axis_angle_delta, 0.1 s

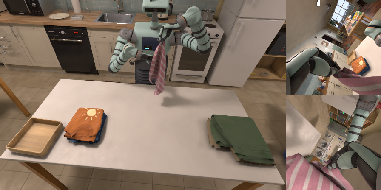R 493 29 1075, 70 61 -37, -65 76 4, 0, tips 10 36 105, 18 40 105, 3 41 106. L 561 42 1272, 38 -33 -86, -19 88 -43, 0, tips 11 -36 104, 18 -38 104, 3 -37 105. Base. Camera 1323 -4 1610, -72 -4 -70, -8 100 2

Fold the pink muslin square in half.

right position: -1.4 1.0 0.4; rotation: -0.33 0.77 -0.54 4.6; thumb: 0.7 3.7 -2.1; index: -0.4 -2.3 -1.4; middle: 0.2 -1.4 -0.9
left position: 0.4 1.0 -0.6; rotation: 0.00 0.37 0.93 7.0; thumb: 0.7 -3.3 -2.0; index: -0.3 2.1 -1.3; middle: 0.1 1.0 -0.7
base: 0.0 0.0 0.0
